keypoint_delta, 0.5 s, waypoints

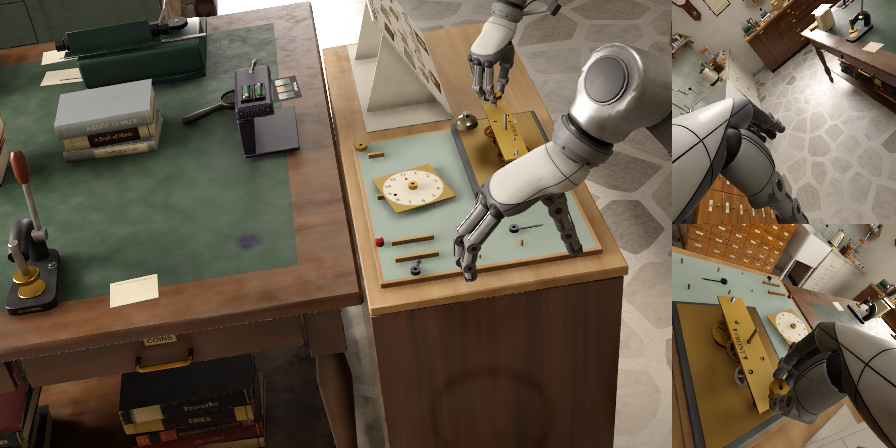R 193 1057 1785, -1 100 0, -71 -1 -71, 17, tips 16 33 134, 25 67 135, 7 65 136, -11 46 60. L 118 738 891, 0 100 0, 100 0 10, 104, tips 9 10 133, 25 -112 135, 6 -113 135, -11 -113 131. Base. Camera 1172, -8 60 79, 99 13 0

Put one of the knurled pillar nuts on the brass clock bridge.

R500499500490500491510500512t501512497i500495499m499494498r500499500 L500500500500500501500500501 B500500500
